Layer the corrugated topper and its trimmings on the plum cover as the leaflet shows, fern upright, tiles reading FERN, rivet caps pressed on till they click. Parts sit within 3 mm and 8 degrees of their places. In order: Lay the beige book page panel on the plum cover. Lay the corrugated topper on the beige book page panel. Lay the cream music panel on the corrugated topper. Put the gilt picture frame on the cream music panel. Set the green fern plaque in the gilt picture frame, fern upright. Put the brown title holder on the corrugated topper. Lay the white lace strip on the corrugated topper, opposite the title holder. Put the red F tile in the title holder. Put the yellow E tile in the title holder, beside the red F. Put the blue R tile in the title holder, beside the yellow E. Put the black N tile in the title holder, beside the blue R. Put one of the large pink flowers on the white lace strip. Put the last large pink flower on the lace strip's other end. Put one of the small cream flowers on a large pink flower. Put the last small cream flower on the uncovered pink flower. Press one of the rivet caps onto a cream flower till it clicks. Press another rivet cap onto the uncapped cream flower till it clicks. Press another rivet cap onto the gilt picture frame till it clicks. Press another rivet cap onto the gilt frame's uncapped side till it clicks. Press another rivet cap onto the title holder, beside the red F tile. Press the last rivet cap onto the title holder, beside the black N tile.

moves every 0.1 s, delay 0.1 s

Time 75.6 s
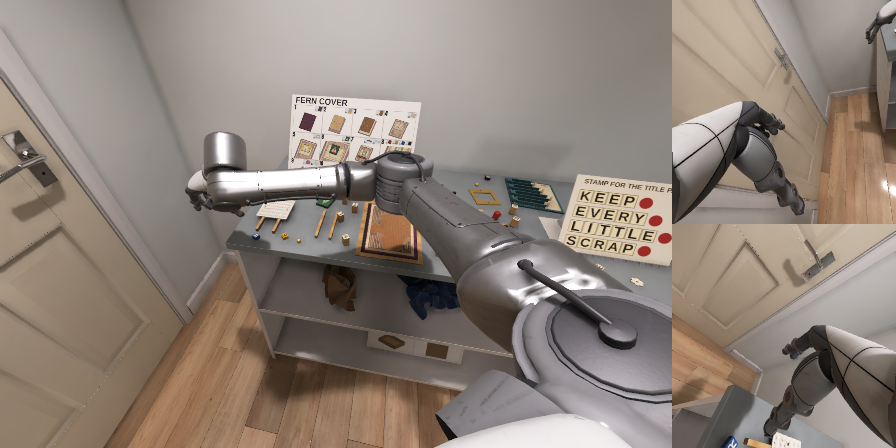C541 R422608389506595530405495532101t509493634i526609636m507612636r489544572e532568360 L346557249500600500549500413103t509510633i525388635m507387635r489387631e364556155 E471541

R522502523491524505500i500494499m500496500
R521502522489529507500t500502500i500499499m500496500
R520502520489530508500t500499500i500502500m500500499
R519502518490530509500t500504500i500499500m500497500r500500498
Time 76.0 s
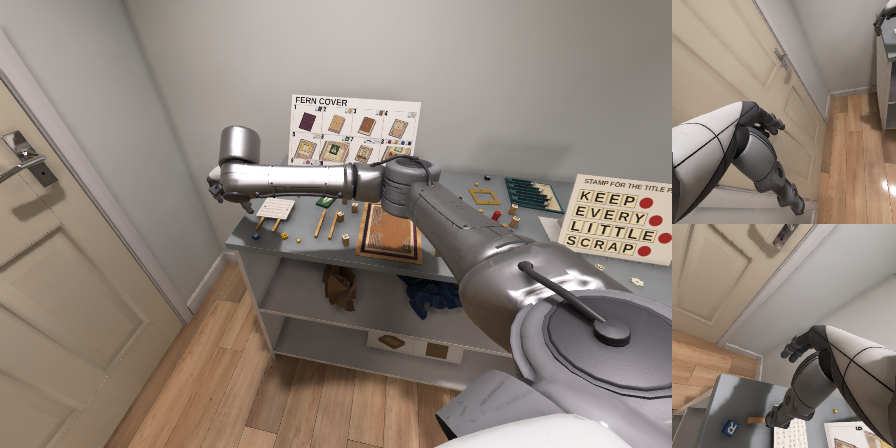C541 R432609399505599513423495564086t510500634i526601636m507602636r489543571e536572359 L346557249500600500549500413103t509510633i525388635m507387635r489387631e364556154 E471541

R519502518492530510500t500500499m500499500r500500499e504510498
R519503517493530511500t500499500i500501500r500500501
R519502517494530512500t500504500i500498500m500496500r500500499
R520503517495530513500t500501500i500501500m501500500r500500501
